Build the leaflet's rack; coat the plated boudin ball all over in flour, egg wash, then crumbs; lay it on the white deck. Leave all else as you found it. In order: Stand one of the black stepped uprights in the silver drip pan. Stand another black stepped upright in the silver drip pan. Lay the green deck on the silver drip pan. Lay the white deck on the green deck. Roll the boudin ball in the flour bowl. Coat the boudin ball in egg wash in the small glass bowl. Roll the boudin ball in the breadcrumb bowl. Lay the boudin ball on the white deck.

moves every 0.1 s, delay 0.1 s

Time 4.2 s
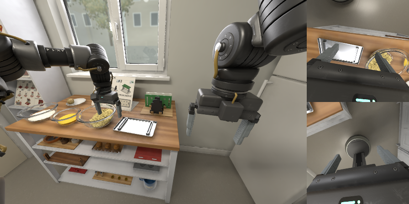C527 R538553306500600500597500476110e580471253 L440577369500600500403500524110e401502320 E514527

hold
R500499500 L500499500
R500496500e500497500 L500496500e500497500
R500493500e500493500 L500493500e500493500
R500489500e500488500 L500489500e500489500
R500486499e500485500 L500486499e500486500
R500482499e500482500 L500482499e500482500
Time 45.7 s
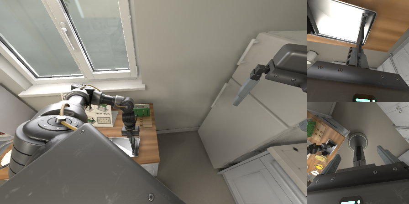C546 R561547290500600500582500443110e582466224 L461682330500594466600500500005e407590354 E534546

L500511500
L500511500
L500507500
L500503500
hold
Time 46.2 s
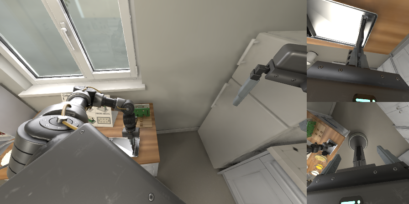C546 R561547290500600500582500443110e582466225 L460686331500594466600500500005e407592354 E534546

hold
hold
L500503500500500500520
hold
hold
hold
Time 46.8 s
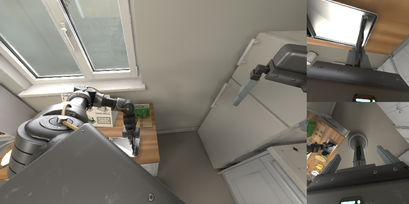C546 R561547290500600500582500443110e582466225 L460686331500594466600500500022e408592354 E534546

hold
hold
hold
L500489504
L500477508e496484506
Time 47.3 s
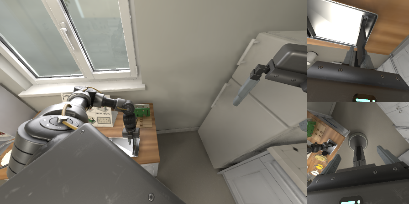C546 R561547290500600500582500443110e582466225 L461687330500594466600500500025e408592354 E534546

L500466513501496499500e490476505
L500462516501491498500
L500463516501485497500
L499468516501482497500
L499475519502480497500
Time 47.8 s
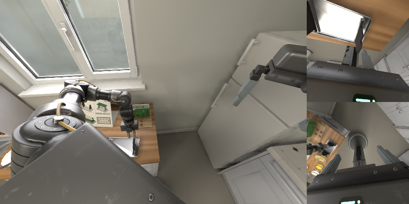C546 R561547290500600500582500443110e582466225 L461671337506594468599497512025e401582355 E534546

L499481524502480498503
L498487528502480499500
L498491531502480499500
L498495534502479500500
L497497536502480501500
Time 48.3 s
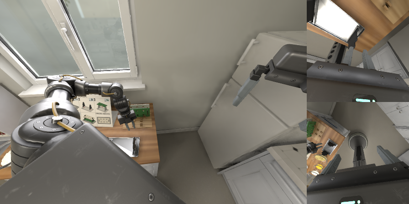C546 R561547290500600500582500443110e582466225 L460662349519595476589493545028e392574351 E534546

L496499538502480502500
L496500539502480502500
L496501540503479502500
L496502540503479503500
L496504538502480503500
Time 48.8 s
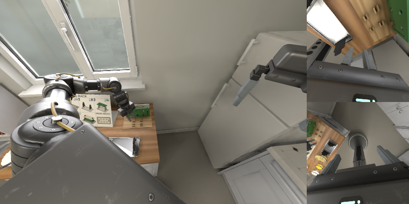C546 R561547290500600500582500443110e582466225 L458662368524596487568493573028e392573351 E534546

L497504538502480503500
L496505537502480504500
L496506536501480505500
L497508533500480506500
L498509531500481507500
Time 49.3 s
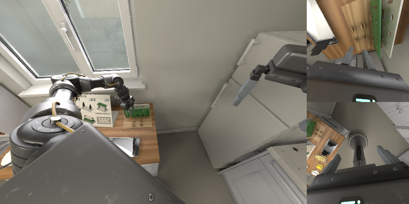C546 R561547290500600500582500443110e582466225 L456664389519598497536495593028e400576356 E534546

L498511528500482508500
L498513525500482509500e529506513
L498513522499482509500
L498511521499484509500
L499509515499488507500
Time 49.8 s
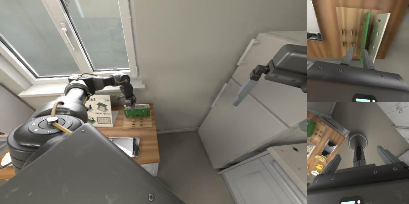C546 R561547290500600500582500443110e582466225 L455670401507600500508499600028e411579361 E534546

L499507511500492505500
L499503505500495503500
hold
L500500500
L500500500
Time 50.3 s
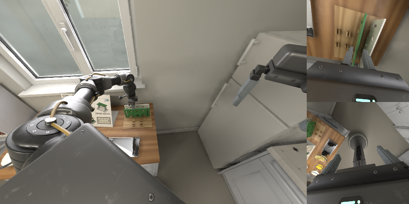C546 R561547290500600500582500443110e582466225 L455673406500600499494501600028e420581363 E534546

hold
L500503500
L499510500
L499516499
L500518499
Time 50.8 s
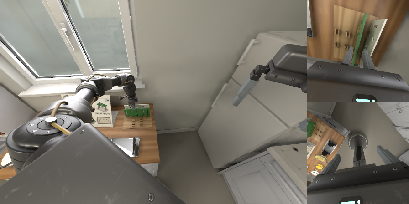C546 R561547290500600500582500443110e582466225 L454676406500600499494501600028e421582363 E534546

L500518500
L500516500
L500511500
hold
hold
